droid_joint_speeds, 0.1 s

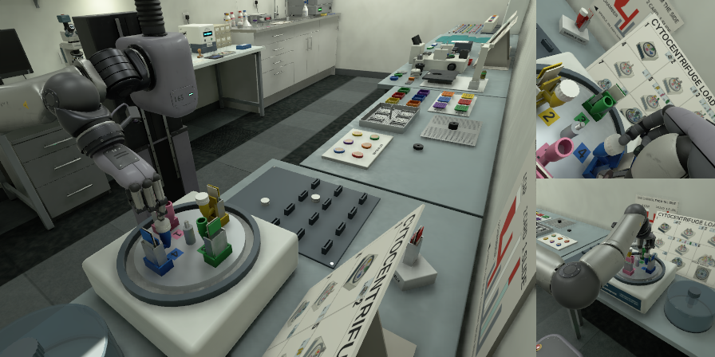R joints 127 96 63 113 -101 -65 19, 455 -367 195, 0 0 -100, 100 1 0, 21, tips 13 16 105, 13 62 105, 5 37 62, -8 34 55. Torso joints 722. Base. Camera 855 -568 489, -52 67 -52, 81 59 -5

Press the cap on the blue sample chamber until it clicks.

[-0.06, -0.01, -0.08, 0.00, -0.06, 0.12, 0.04, 0.74, 0.000, 0.000, 0.000, 0.000, 0.000, 0.000, 0.000, 0.000, 0.000, 0.000, 0.000, 0.000, 0.000, 0.000, 0.000, 0.00]
